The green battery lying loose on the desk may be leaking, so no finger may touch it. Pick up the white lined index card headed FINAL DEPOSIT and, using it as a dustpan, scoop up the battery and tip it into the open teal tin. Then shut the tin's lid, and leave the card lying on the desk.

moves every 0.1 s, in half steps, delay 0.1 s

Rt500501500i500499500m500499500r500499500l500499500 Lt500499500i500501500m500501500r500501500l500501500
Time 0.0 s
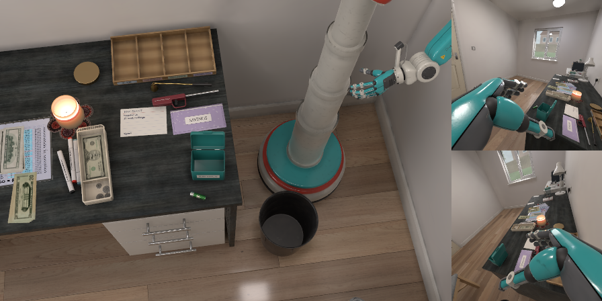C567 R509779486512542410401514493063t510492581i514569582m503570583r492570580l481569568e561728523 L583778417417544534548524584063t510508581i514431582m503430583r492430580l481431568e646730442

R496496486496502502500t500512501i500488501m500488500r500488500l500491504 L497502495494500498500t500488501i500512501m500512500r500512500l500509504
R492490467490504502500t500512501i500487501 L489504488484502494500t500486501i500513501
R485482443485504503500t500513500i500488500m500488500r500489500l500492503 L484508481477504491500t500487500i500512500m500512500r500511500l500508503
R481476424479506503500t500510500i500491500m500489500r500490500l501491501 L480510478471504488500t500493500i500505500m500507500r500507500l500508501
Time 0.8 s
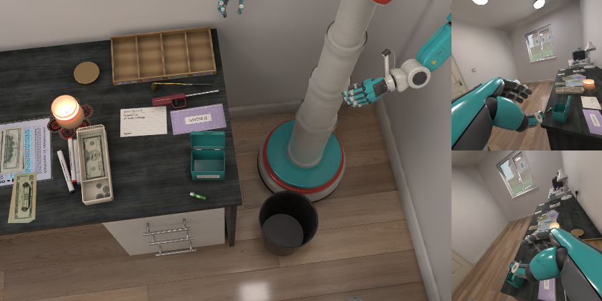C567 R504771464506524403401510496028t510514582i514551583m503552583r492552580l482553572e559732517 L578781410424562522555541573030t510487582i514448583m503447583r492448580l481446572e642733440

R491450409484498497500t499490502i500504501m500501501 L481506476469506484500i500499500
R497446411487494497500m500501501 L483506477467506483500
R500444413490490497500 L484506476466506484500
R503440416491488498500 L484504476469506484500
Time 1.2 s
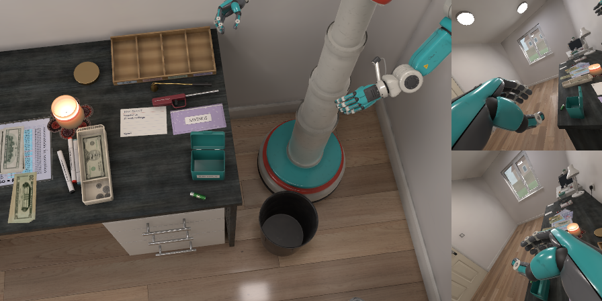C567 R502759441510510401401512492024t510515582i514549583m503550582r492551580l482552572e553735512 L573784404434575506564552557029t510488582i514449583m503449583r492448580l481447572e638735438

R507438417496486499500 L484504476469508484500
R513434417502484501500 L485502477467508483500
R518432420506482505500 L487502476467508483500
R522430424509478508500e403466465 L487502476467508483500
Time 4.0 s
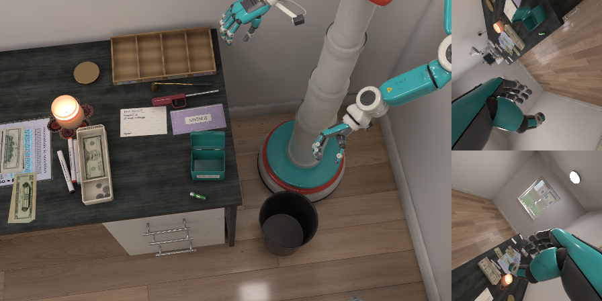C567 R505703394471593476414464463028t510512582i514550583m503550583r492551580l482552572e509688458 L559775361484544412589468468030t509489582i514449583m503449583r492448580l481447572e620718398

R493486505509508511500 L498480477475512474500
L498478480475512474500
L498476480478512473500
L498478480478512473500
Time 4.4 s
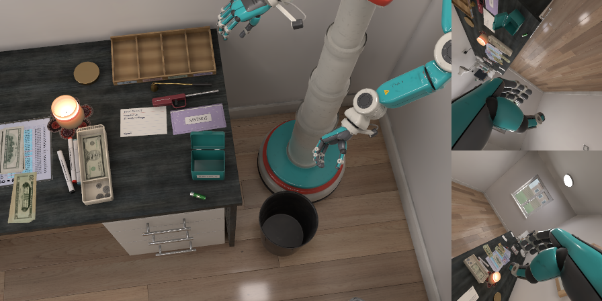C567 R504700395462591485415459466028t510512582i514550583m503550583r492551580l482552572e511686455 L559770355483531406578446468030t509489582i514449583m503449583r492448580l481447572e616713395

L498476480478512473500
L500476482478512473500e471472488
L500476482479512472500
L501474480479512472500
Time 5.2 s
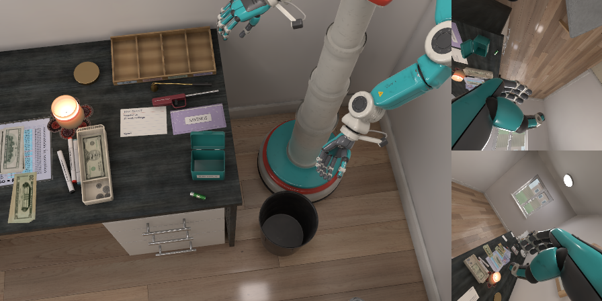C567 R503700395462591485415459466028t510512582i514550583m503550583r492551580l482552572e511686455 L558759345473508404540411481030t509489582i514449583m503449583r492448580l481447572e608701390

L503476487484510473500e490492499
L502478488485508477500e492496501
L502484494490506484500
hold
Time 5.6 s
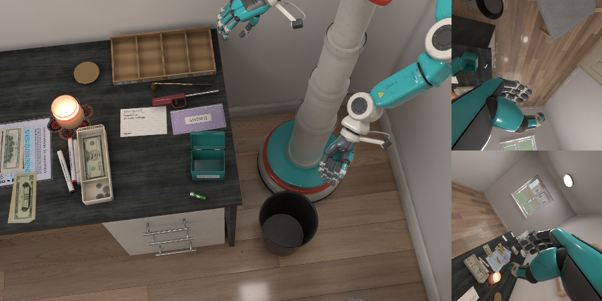C567 R503700395462591485415459466028t510512582i514550583m503550583r492551580l482552572e511686455 L558755341468504405523403488030t509489582i514449583m503449583r492448580l481447572e607699389

hold
L502498504
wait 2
R501498508
hold
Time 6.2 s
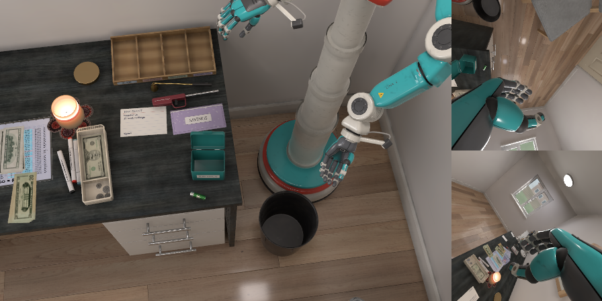C567 R503700395462591485415459466028t510512582i514550583m503550583r492551580l482552572e511686455 L559754340467503406520403490030t509489582i514449583m503449583r492448580l481447572e607698389

hold
R500500506
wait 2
R502502504 L502502504
R502508504e505518494 L502506504e496514502
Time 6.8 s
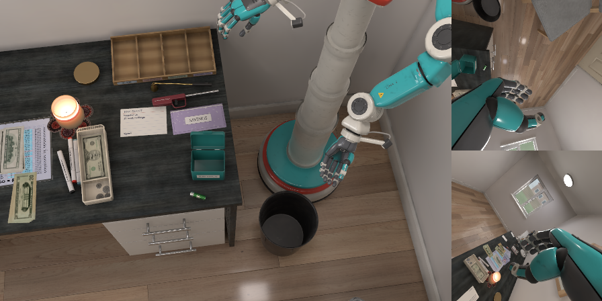C567 R503700395462591485415459466028t510512582i514550583m503550583r492551580l482552572e510686455 L559754340467503406520403490030t509489582i514449583m503449583r492448580l481447572e607698389

R500514506e505532494 L500514506e499524502
R500520506e505538494 L500522506e499532502
R502528504e505542494 L502526504e499536502
R502534504e505548494 L502532504e499542502
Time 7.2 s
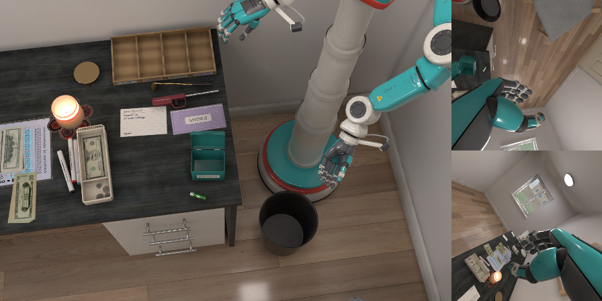C567 R504704395462591485415460466028t510512582i514550583m503550583r492551580l482552572e511691455 L558758341467503406520403490030t509489582i514449583m503449583r492448580l481447572e608703389

R500540506e505554494 L502540504e497548503
R499546504e505558494 L502546504e495552503
R499552504e505560497 L500550506e493556505
R500548506e504556495 L500546506e495554503
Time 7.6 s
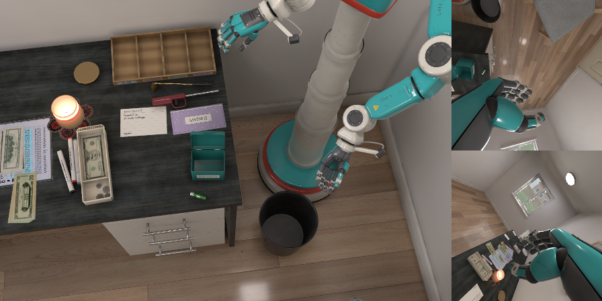C567 R503714395462591485415459466028t510512582i514550583m503550583r492551580l482552572e511703454 L559768340467503406520402490030t509489582i514449583m503449583r492448580l481447572e608713390

R502544504e504552495 L502544504e496550502
R502544504e505552494 L502544504e496550502
R502546504e504554495 L502544504e496550502
R500544506e504552495 L502542504e496550502
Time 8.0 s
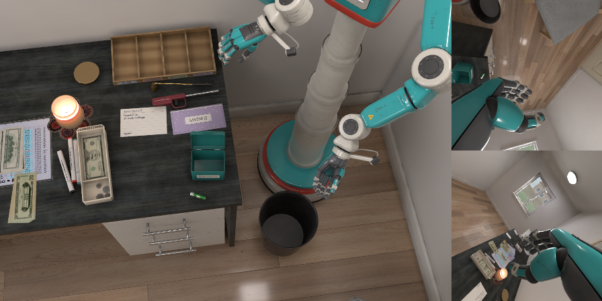C567 R504724395462591485415460466028t510512582i514550583m503550583r492551580l482552572e512715454 L559778340467503406520403490030t509489582i514449583m503449583r492448580l481447572e609724390

R500542506e504550495 L500542506e496548502
R499544504e504550495 L500542506e496548502
R500542503e505548494 L502540504e497546500
R502542504e505548494 L502540504e497546500
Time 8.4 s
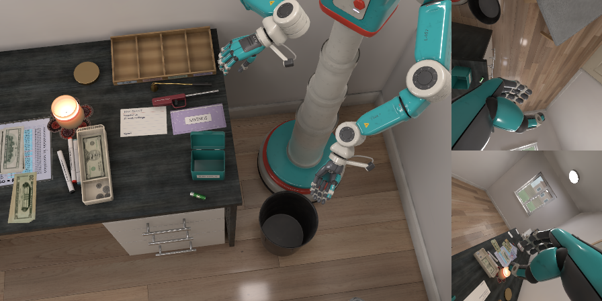C567 R503734395462591485415460466028t510512582i514550583m503550583r492551580l482552572e512726454 L558788341467503406520403490030t509489582i514449583m503449583r492448580l481447572e609734390

R500544506e504550495 L502542504e496548502
R500542506e504548495 L502540504e496546502
R502538504e504544495 L502538504e494544500
R500538503e504544495 L500538506e494542500
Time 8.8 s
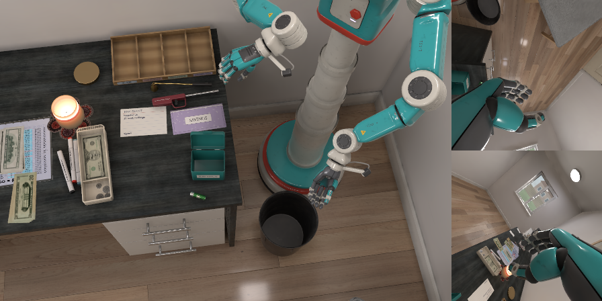C567 R504743395462591485415460466028t510512582i514550583m503550583r492551580l482552572e513737453 L559797340467503406520403490030t509489582i514449583m503449583r492448580l481447572e610744390

R499538504e504544495 L500538506e494544500
R500538506e504544495 L502538504e496544499
R502538504e502544494 L502538504e497544500
R500542503e504546495 L502540504e496546499
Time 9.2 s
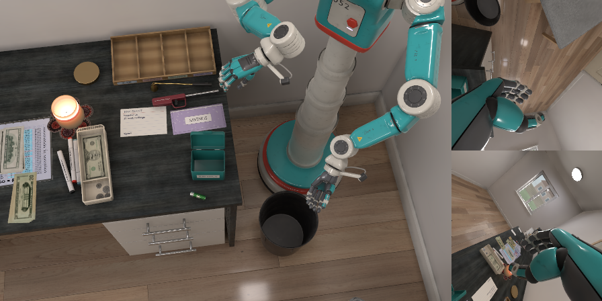C567 R504752395462591485415460466028t510512582i514550583m503550583r492551580l482552572e513747453 L559806341467503406520403490030t509489582i514449583m503449583r492448580l481447572e610753390

R499542504e504548495 L502540504e496546499
R500542506e504548495 L500540503e496546499
R502544504e504550495 L500542503e494548500
R500542503e505546494 L502540504e497546500
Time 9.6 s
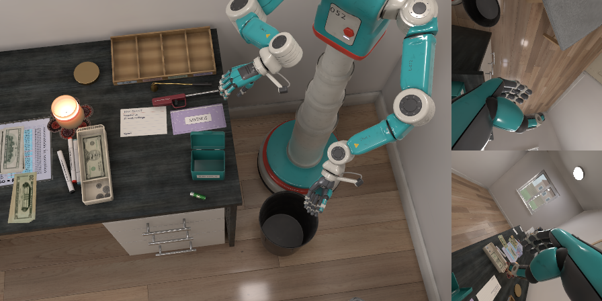C567 R504761395462591485415460466028t510512582i514550583m503550583r492551580l482552572e513757452 L559815341467503406520403490030t509489582i514449583m503449583r492448580l481447572e610763390

R500536503e502542494 L502536504e498542499
R500540506e502546494 L500540506e496546499
R500542506e504550495 L499542504e496548499
R500544503e505552494 L500542503e497550500
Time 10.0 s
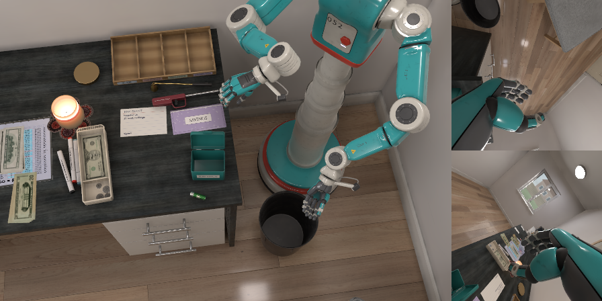C567 R503770395462591485415459466028t510512582i514550583m503550583r492551580l482552572e513767452 L559825341467503406520403490030t509489582i514449583m503449583r492448580l481447572e611772389

R500542503e505548494 L502540504e498546499
R499542504e504546495 L502540504e497546500
R500538506e502544494 L502536504e497542500
R502538504e505546494 L502538504e496544499
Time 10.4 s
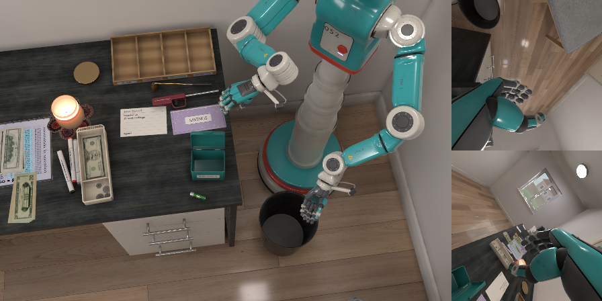C567 R503780395462591485415460466028t510512582i514550583m503550583r492551580l482552572e514778451 L559834341467503406520403490030t509489582i514449583m503449583r492448580l481447572e612782389

R500536503e504544493 L500536503e497544497
R500540503e504548493 L500538503e498546499
R500540506e505550494 L500538503e498548499
R500536506e506548492 L500536506e498544499
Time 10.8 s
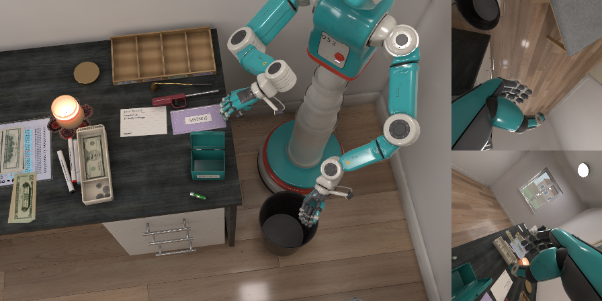C567 R503787395462591485415459466028t510512582i514550583m503550583r492551580l482552572e514789450 L559841341467503406520403490030t509489582i514449583m503449583r492448580l481447572e612792389

R500530503e505542491 L500528506e500540497
R500524503e505534491 L500522503e501534498
R502516504e506526492 L500514503e498526499
R500508506e507518495 L500508503e497516500
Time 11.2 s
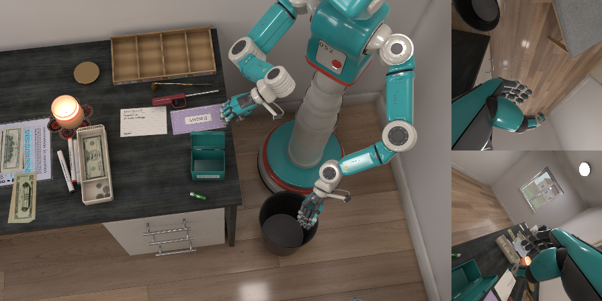C567 R504794395462591485415460466028t510512582i514550583m503550583r492551580l482552572e515798449 L559848341467503406520403490030t509489582i514449583m503449583r492448580l481447572e614800388

Re505508497
hold
hold
hold
R500502503
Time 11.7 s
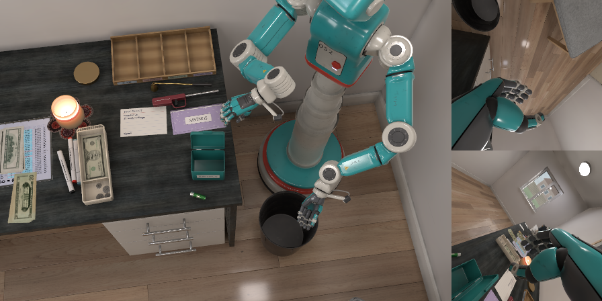C567 R504795396462591485415459466028t510512582i514550583m503550583r492551580l482552572e516800448 L559849341467503406520403490030t509489582i514449583m503449583r492448580l481447572e614802388

R500510503e510516495 L502508504e497514503
R500522503e514534493 L502520504e499530502
R500534503e513548490 L500532503e499544502
R500544503e513556490 L500542503e499552502
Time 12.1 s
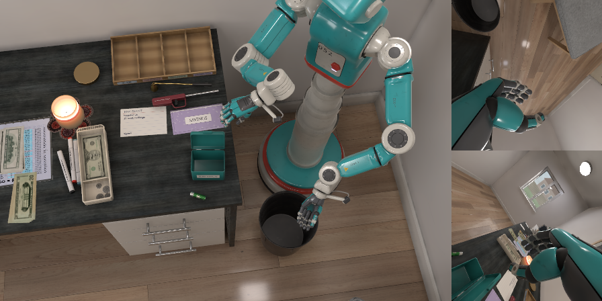C567 R504798395463591485415460466028t510512582i514550583m503550583r492551580l482552572e517804448 L559851341467503406520403490030t509489582i514449583m503449583r492448580l481447572e614805389

R499552504e514562493 L500552503e495558503
R499550504e512558495 L502550504e496556502
R499544504e508550494 L500542506e497550500
R500540503500502500500e506548492 L499540504e496546499
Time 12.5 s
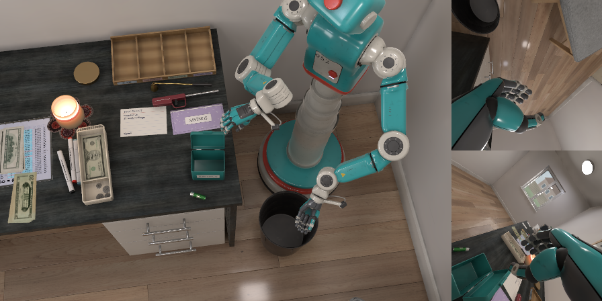C567 R504808395462591485415460466028t510512582i514550583m503550583r492551580l482552572e520817447 L559862341467503406520403490030t509489582i514449583m503449583r492448580l481447572e615816389

R500540503e508548491 L500540503e497546497
R500544503e508552494 L500542503e497550500
R499542504e507550495 L500540503e498548499
R499538504e506548492 L500538503e498546499
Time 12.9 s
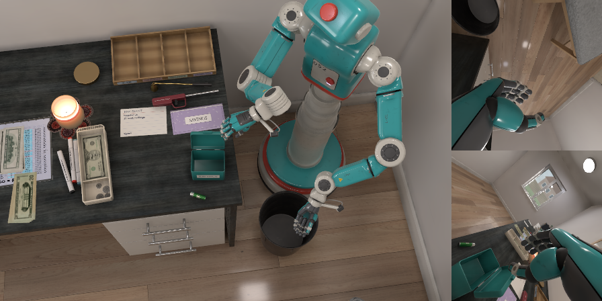C567 R503819395462591485415460466028t510512582i514550583m503550583r492551580l482552572e521828445 L559873341467503406520403490030t509489582i514449583m503449583r492448580l481447572e615827389

R500542503e506548492 L500540503e498546499
R500544503e508550494 L502542504e498548499
R502540504e509550492 L500540503e498548499
R502540504e509550492 L500540503e498548499
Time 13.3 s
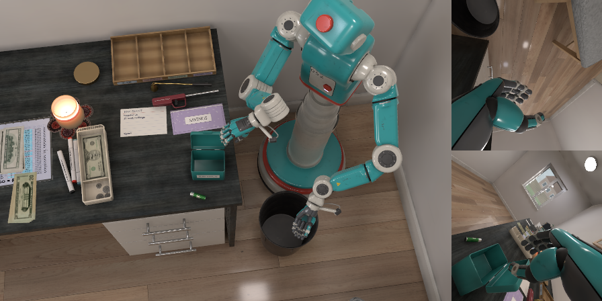C567 R503827395462591485415460466028t510512582i514550583m503550583r492551580l482552572e523839444 L559881341467503406520403490030t509489582i514449583m503449583r492448580l481447572e616837389

R499538504e511550491 L500538503e498548499
R499532504e512546486 L500530503e503544497
R500520503e512536486 L500518503e503536497
R502508504e513518490 Le500520500
